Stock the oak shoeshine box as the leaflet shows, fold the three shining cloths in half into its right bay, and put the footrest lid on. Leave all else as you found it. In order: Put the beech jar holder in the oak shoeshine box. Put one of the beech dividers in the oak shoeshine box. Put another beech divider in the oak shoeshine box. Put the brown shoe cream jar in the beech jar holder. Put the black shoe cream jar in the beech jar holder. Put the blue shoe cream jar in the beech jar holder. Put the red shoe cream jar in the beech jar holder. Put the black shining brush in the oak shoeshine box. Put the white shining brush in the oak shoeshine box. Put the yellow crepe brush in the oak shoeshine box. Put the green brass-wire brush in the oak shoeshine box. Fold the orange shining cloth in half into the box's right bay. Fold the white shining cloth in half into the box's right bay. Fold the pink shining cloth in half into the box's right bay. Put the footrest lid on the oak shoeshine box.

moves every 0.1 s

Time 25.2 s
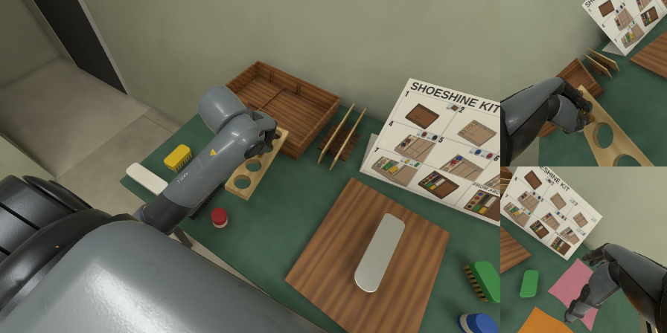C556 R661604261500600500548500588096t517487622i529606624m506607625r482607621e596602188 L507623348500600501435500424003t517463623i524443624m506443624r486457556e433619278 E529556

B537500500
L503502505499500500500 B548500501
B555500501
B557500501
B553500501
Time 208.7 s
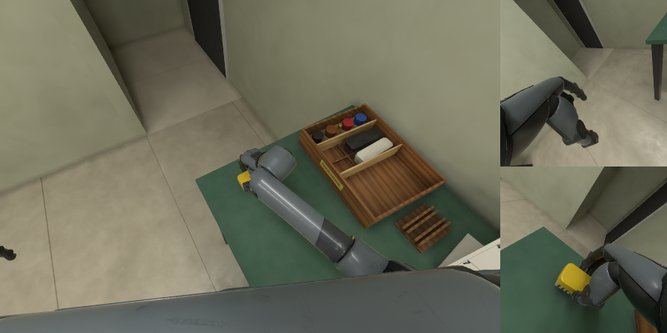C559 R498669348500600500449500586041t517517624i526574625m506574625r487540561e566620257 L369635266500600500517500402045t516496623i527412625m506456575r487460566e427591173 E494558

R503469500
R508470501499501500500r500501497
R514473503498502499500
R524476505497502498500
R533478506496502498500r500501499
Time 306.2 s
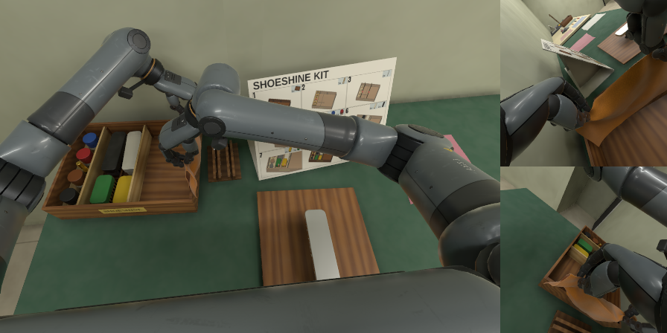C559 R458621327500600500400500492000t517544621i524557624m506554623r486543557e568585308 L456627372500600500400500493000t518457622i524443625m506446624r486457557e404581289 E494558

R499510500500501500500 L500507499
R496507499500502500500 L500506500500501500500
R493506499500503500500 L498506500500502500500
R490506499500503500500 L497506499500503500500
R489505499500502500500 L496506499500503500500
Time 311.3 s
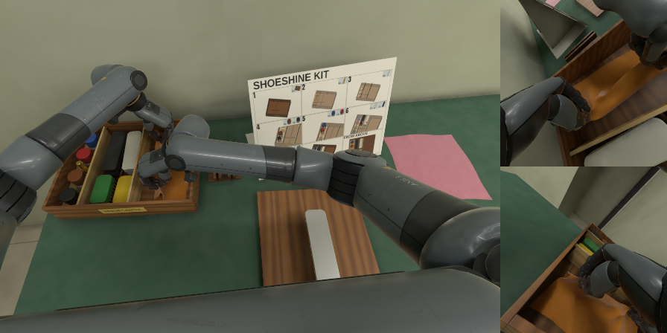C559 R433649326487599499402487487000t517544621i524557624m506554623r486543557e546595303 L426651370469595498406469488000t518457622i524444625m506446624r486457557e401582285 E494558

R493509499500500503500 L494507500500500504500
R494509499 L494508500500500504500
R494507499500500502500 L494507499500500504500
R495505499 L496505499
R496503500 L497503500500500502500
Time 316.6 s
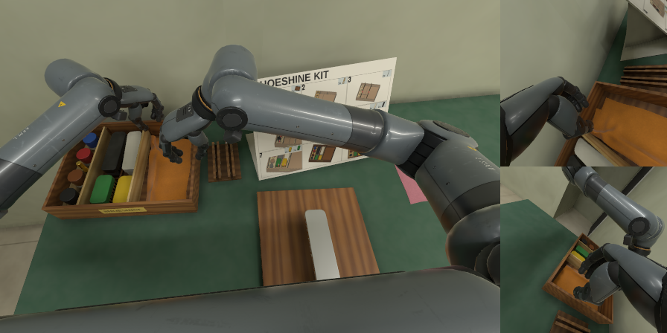C559 R465607323496600501400496493027t517525623i525569625m506569625r487540567e576582307 L430626364495600499452497412027t517475623i525432624m506431624r487460566e385584261 E494558

R521491496499499497500 L497504496501485498500
R521492496499500498500 L496505496501485498500
R522494496500500498500 L495506496501485498500
R520495495 L496505497500486499500
R518497495 L496505497500488499500
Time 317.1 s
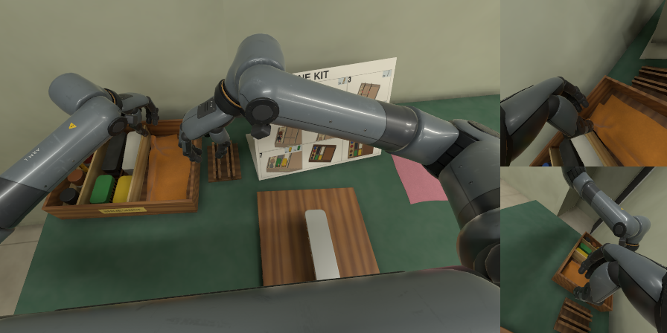C559 R477603321500600501400500493027t517525623i525569625m506569625r487540567e585579305 L428628362499600500478499402027t517475623i525432624m506431624r487460566e386589256 E494558

R514498496 L497504498501491499500
R510499497 L498503498501493499500
R505499499 L499501499
hold
R500500500
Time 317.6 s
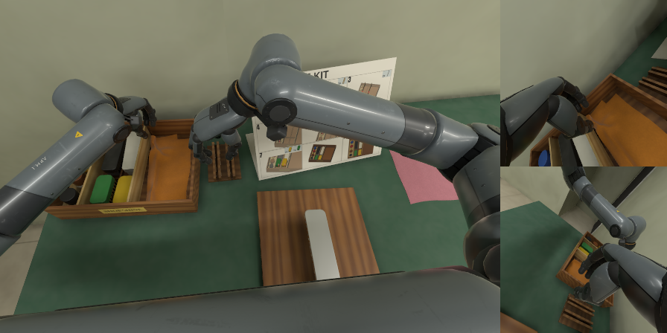C559 R481603319500600500400500493027t517525623i525569625m506569625r487540567e589578302 L427630362500600501488501401027t517475623i525432624m506431624r487460566e387591255 E494558

hold
Li500499500
Lt515495501i501489501m500495502r500500501
Lt540476493i503465498m500478504r500501516
Lt550456477i506442485m500446498r499474547
Lt536442461i506444476m500431483r494424546
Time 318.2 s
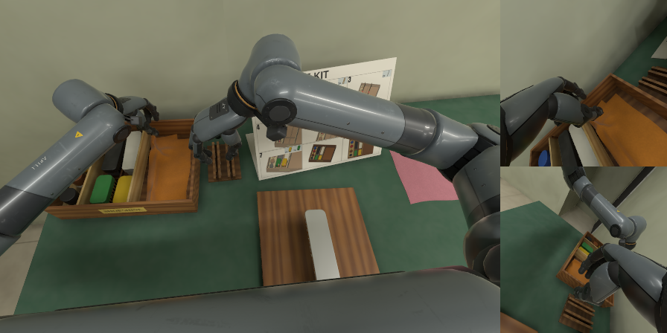C559 R481603319500600500400500493027t517525623i525569625m506569625r487540567e589578302 L427630362500600501488501401036t556455618i529397623m506407629r487460587e387591255 E494558

L500500500t502442457i504463477m500441473r492403517
Lt489463472i502482484r493425487
Lt489484489i501495495m500491492
Lt493497500i500503503m500508507r499490492
Lt495506508i499510510m500551523r502521513
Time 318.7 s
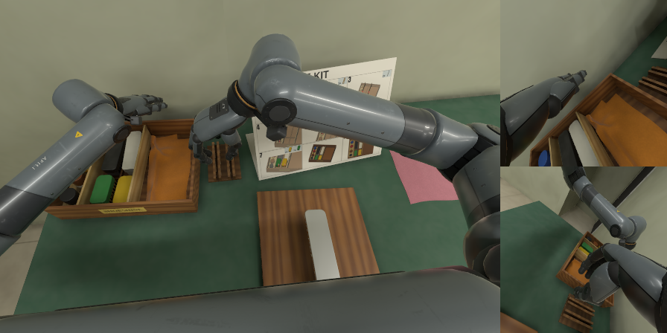C559 R481603319500600500400500493027t517525623i525569625m506569625r487540567e589578302 L427630362500600501488501401027t561400577i533361600m506351606r479360602e387591255 E494558

Lt489514514i497522517m500596502r507576513
Lt482520515i497524516m500596455r508600475
Lt481516511i498517510m500559443r505573442
Lt485511505i499509505m500516461
Li500505502m500501489
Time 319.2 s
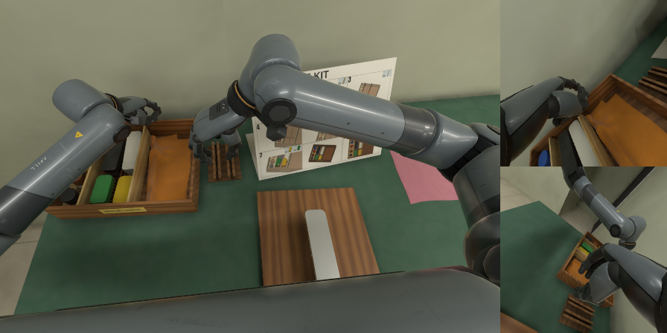C559 R481603319500600500400500493027t517525623i525569625m506569625r487540567e589578302 L427630362500600501488501401000t539420594i530387619m506461571r487463566e387591255 E494558

Lm500500494
L500501500t499501499m500499495r500500498
L501504500t499501501
L502508499
L502513499499499500500t500500501
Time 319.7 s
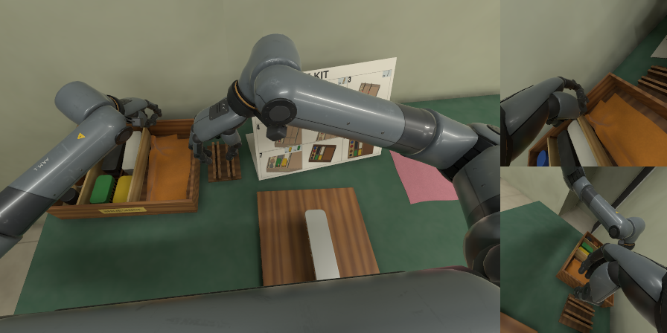C559 R481603319500600500400500493027t517525623i525569625m506569625r487540567e589578302 L427631361500600501488501401000t535423595i529390621m506460565r487463560e387592254 E494558

L502517500
L502521500
L503523500
L502523500
L501523500
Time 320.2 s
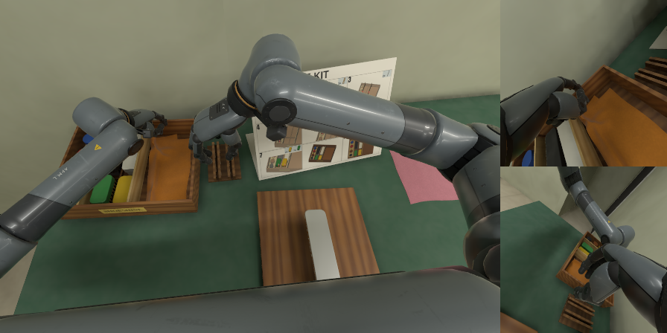C559 R481603319500600500400500493027t517525623i525569625m506569625r487540567e589578302 L428642361500600499489500401000t535423595i529390621m506460565r487463560e390596254 E494558

L501524500
L500524501
L500522501
L500519502
L500514502
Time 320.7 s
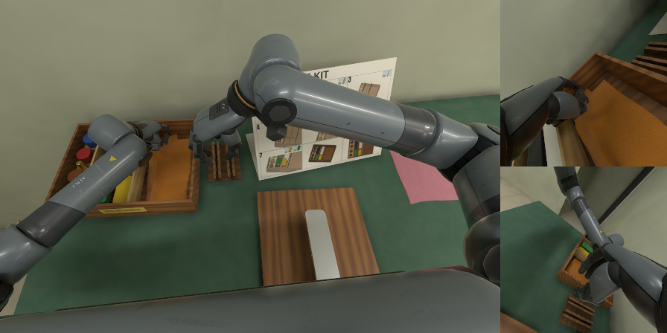C559 R481603319500600500400500493027t517525623i525569625m506569625r487540567e589578302 L429655362500600500489500401000t535423595i529390621m506460565r487463560e394599253 E494558

L500510501
L500505501
hold
L500500500
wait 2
L500500501
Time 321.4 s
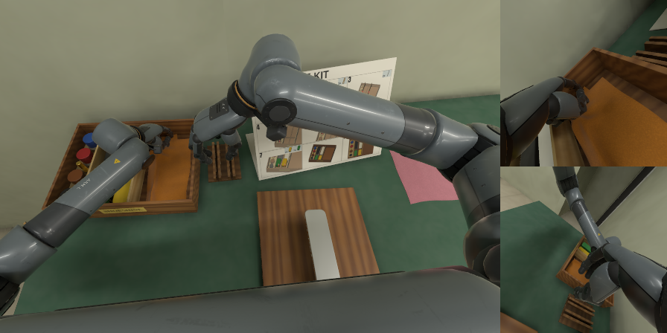C559 R481603319500600500400500493027t517525623i525569625m506569625r487540567e589578302 L429657362500600500489500401000t535423595i529390621m506460565r487463560e395600254 E494558

L500501501
L501502502
L501502502
L501503502
L500504502
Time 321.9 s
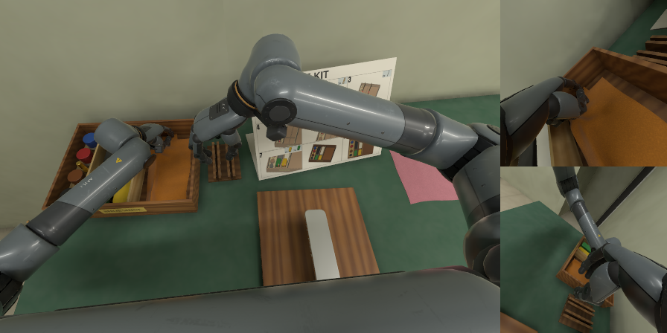C559 R481603319500600500400500493027t517525623i525569625m506569625r487540567e589578302 L429659363500600500489500401000t535423595i529390621m506460565r487463560e395600255 E494558

L500504501
L500503500
L500503500
L500502500
L500501500
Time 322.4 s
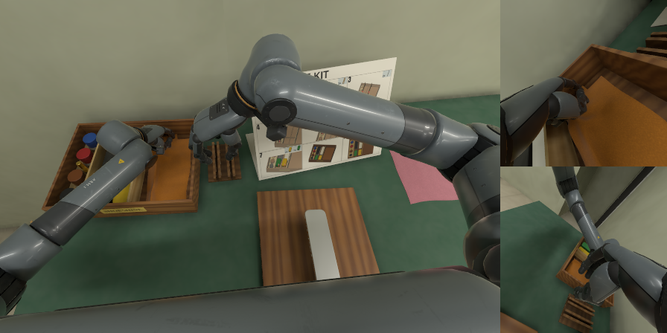C559 R481603319500600500400500493027t517525623i525569625m506569625r487540567e589578302 L429660364500600500489500401000t535423595i529390621m506460565r487463560e396601255 E494558

Le497498501
hold
hold
L501501500
hold
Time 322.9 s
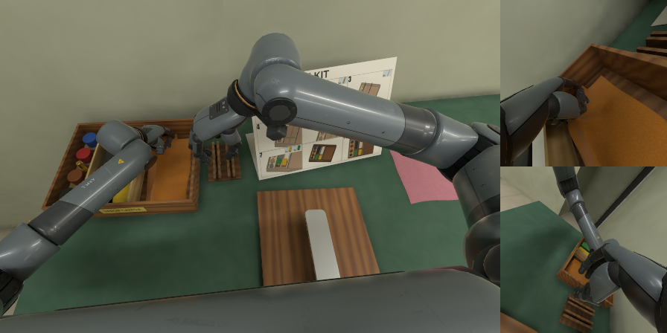C559 R481603319500600500400500493027t517525623i525569625m506569625r487540567e589578302 L429660364500600500489500401000t535423595i529390621m506460565r487463560e395600255 E494558

L500502500
L500502500
hold
L500501499
hold
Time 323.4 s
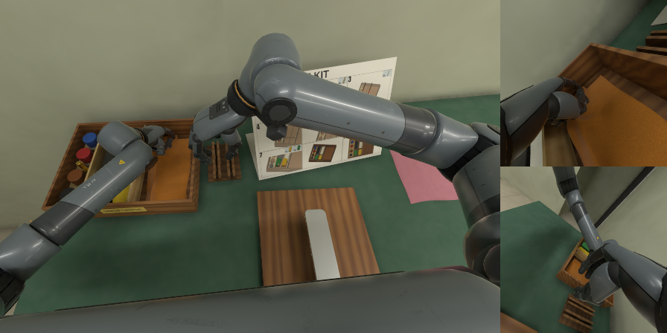C559 R481603319500600500400500493027t517525623i525569625m506569625r487540567e589578302 L429661364500600500489500401000t535423595i530390620m506460565r487463560e396601255 E494558

hold
hold
L500501500500501501500
hold
L501501500
L503501500
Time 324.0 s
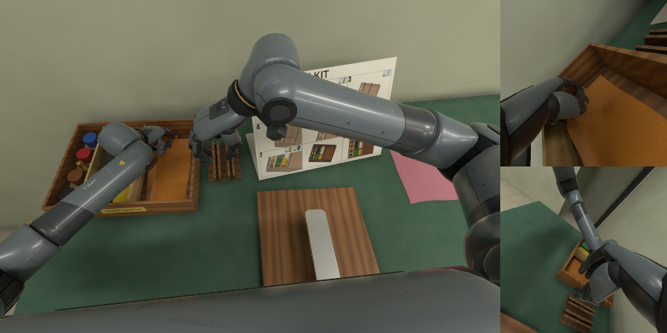C559 R481603319500600500400500493027t517525623i525569625m506569625r487540567e589578303 L429661364499600500488500401000t535423595i530390620m506460565r487463560e396601255 E494558

L505501500
L505501500i500501501
L505501500
L506501500499500500500
L506501500
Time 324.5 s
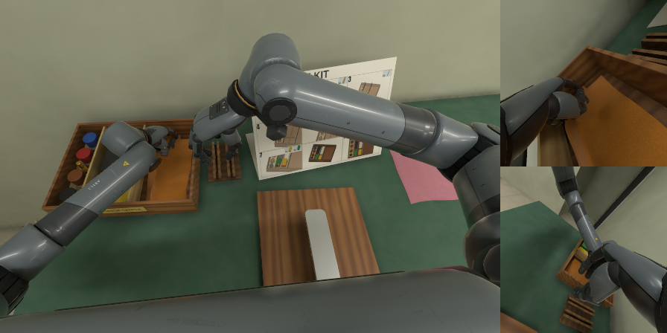C559 R481603319500600500400500493027t517525623i525569625m506569625r487540567e589578303 L432661364500600501488500401000t535423595i530389621m506460565r487463560e397601256 E494558

L506502500
L506502500
L507502500i500502501
L507502500
L506502500
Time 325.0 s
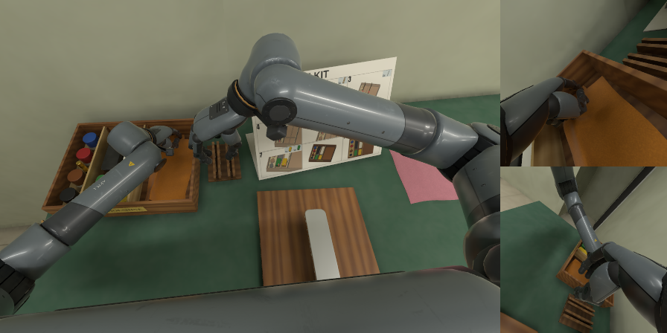C559 R481603319500600500400500493027t517525623i525569625m506569625r487540567e589578303 L435661364500600501488501401000t535423595i530389621m506460565r487463560e398602256 E494558

L505502499i500503501
L504502499
hold
hold
hold
L502502500
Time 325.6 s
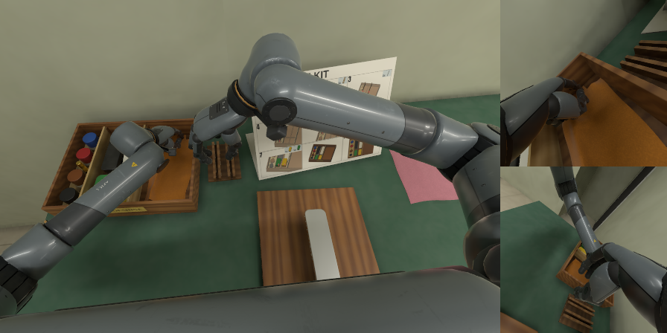C559 R481603319500600500400500493027t517525623i525569625m506569625r487540567e589578303 L436661364500600501488501401000t535423595i530390621m506460565r487463560e399603256 E494558

L504502500i500503500
L505502499
L506502499i500502500
L506502499
L506501499
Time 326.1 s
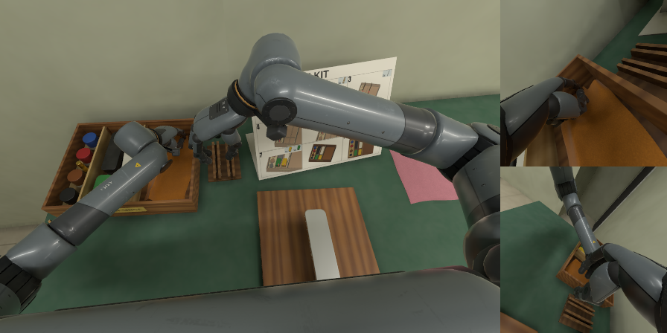C559 R481603319500600500400500493027t517525623i525569625m506569625r487540567e589578303 L439661364500600501488501401000t535423595i529391620m506460565r487463560e400604257 E494558

L506501499i500501501
L506502500
L506502500i500501501
L506502499
L506502499i500501501
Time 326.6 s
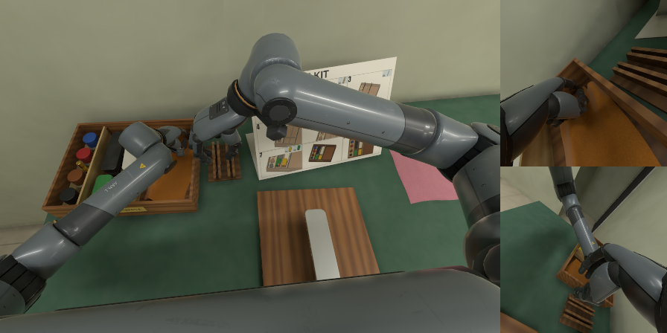C559 R481603319500600500400500493027t517525623i525569625m506569625r487540567e589578303 L442661363500600501488501401000t535423595i530390621m506460565r487463560e401604257 E494558

L506502500
L504502500499500500500
hold
hold
L500500500
L500497500i500502500
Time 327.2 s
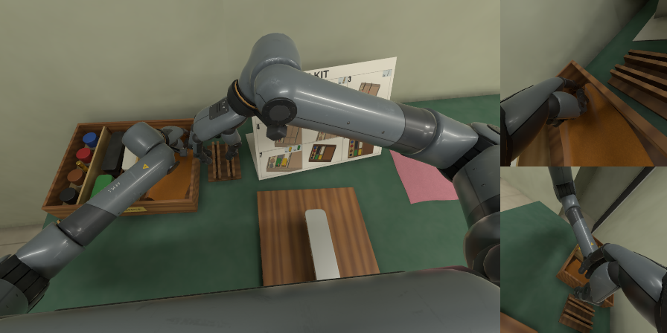C559 R481603319500600500400500493027t517525623i525569625m506569625r487540567e589578303 L443661363500600501489501401000t535423595i530390621m506460565r487463560e402605257 E494558

L499493500
L498489500
L497485500i500499500
L496482499i500498500
L494481499
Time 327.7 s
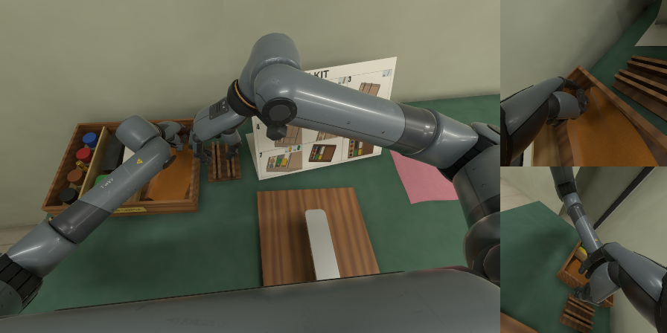C559 R481603319500600500400500493027t517525623i525569625m506569625r487540567e589578302 L442655363500600500488500401000t535423595i529390621m506460565r487463560e400603257 E494558

L492482499
L491485500
L491490500
L495494500
hold
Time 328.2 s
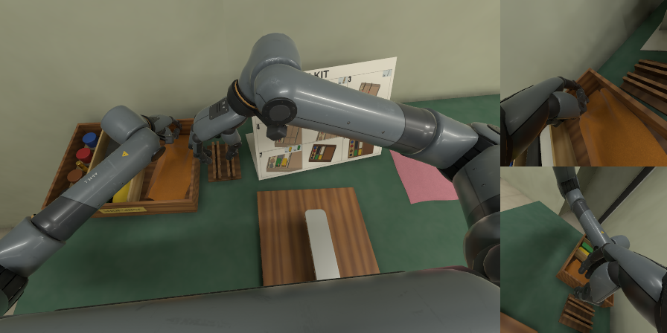C559 R481603319500600500400500493027t517525623i525569625m506569625r487540567e589578302 L438648363500600500488500401000t535423595i530390621m506460565r487463560e396600257 E494558

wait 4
L499501500
hold
hold
hold
L501501498
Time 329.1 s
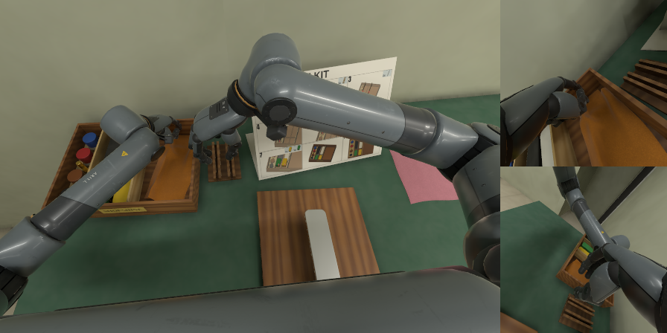C559 R481603319500600500400500493027t517525623i525569625m506569625r487540567e589578302 L438648363500600500488500401000t535423595i530390621m506460565r487463560e396600257 E494558

L501503497
L502505495
L502507494
L502509493
L502510493
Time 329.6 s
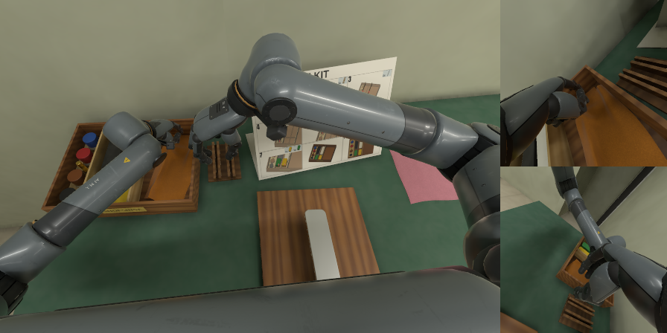C559 R481603319500600500400500493027t517525623i525569625m506569625r487540567e589578302 L439651360500600500488500401000t535423595i530390621m506460565r487463560e397602254 E494558

L502510493
L502510494
L502511495
L502512495
L502511496
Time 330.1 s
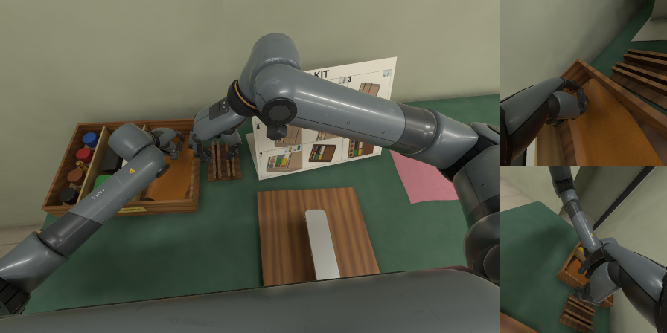C559 R481603319500600500400500493027t517525623i525569625m506569625r487540567e589578302 L440657357500600500488500401000t535423595i530390621m506460565r487463560e398604252 E494558

L501509498
L500507498
L500505499
L500503499
hold
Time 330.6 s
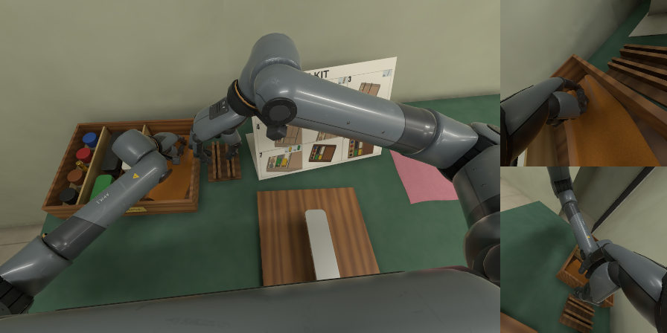C559 R481603319500600500400500493027t517525623i525569625m506569625r487540567e589578302 L440660356500600500488500401000t535423595i530390621m506460565r487463560e399605251 E494558

hold
hold
L499500500
L497500500
L495500500i500501499e496496500
L494500500e495496500
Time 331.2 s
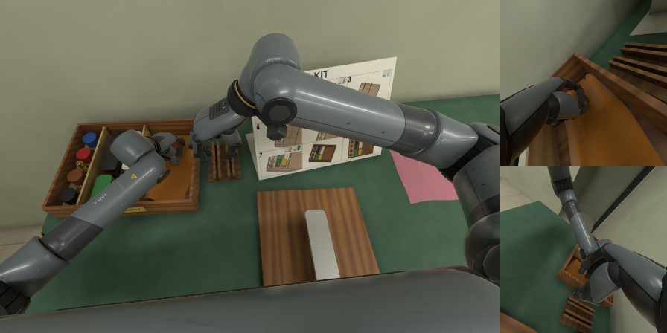C559 R481603319500600500400500493027t517525623i525569625m506569625r487540567e589578302 L438661356500600500488500401000t535423595i529391621m506460565r487463560e398604250 E494558

L495500501e496497500
L496500500i500499500
hold
L499499500
hold
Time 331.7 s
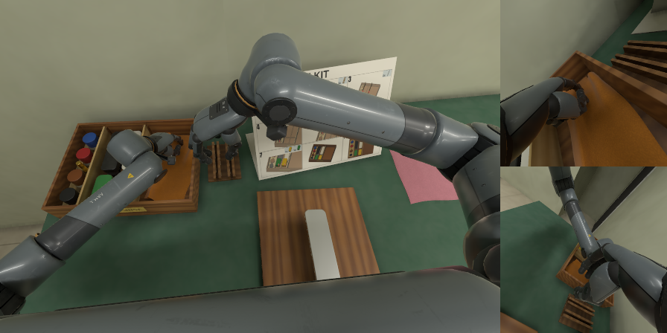C559 R481603319500600500400500493027t517525623i525569625m506569625r487540567e589578302 L437660356500600500488500401000t535423595i530390620m506460565r487463560e396603250 E494558

hold
L500501500
L500502500
L499502500
L497501500
L495500500
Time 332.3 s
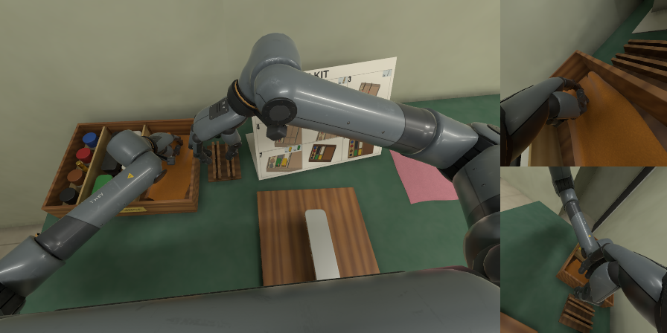C559 R481603319500600500400500493027t517525623i525569625m506569625r487540567e589578303 L436661357500600500488500401000t535423595i530390620m506460565r487463560e396603250 E494558

L494500500
L495500500i500501501
L496501500
L497501500
L498501500500500500500
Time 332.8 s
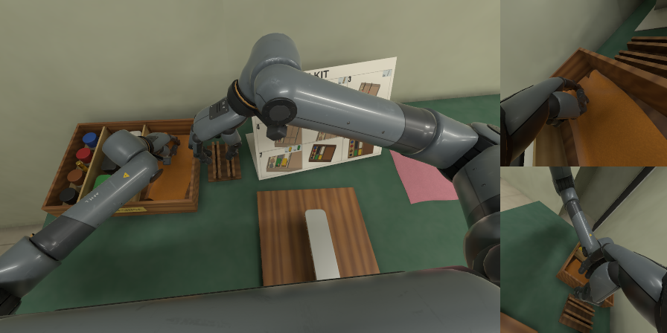C559 R481603319500600500400500493027t517525623i525569625m506569625r487540567e589578303 L434661357500600500488500401000t535423595i530389621m506460565r487463560e395602250 E494558

hold
hold
L502500499i500502500
L505498499
L504488500
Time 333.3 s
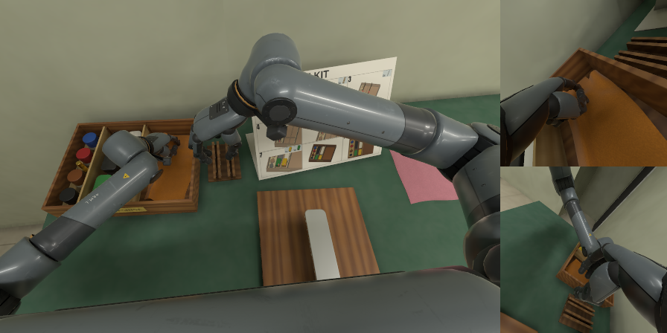C559 R481603319500600500400500493027t517525623i525569625m506569625r487540567e589578302 L435661356500600500488500401000t535423595i529391621m506460565r487463560e396602250 E494558

L501475501
L496462501500501500500i500499500
L492454501500503500500
R497500499 L489450502500504500500i500499500
R494500498 L488453503499504500500
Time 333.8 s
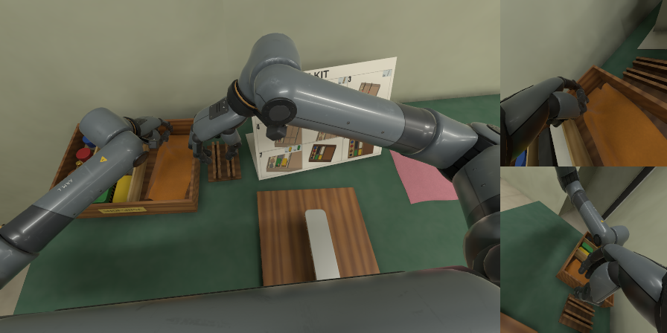C559 R481603319500600500400500493027t517525623i525569625m506569625r487540567e589578303 L432641357500600501485501401000t535423595i530390621m506460565r487463560e389595251 E494558

R490500498500501500500 L490462502499504500500
R488501498 L493473502500505500500
R486503498500501500500 L497483501500509500500
R485504498 L499489501500513500500
R483506498500501500500 L500491501500515500500
